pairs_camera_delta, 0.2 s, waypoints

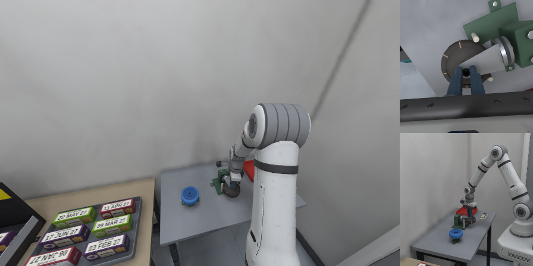R 183 292 754, 0 86 51, 8 -51 86, 12. Camera 744, 0 -86 -52

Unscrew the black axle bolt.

position x=+1 y=+0 z=+0 rotation rx=+0.3 ry=-25.5 rz=-15.3 grip=-12
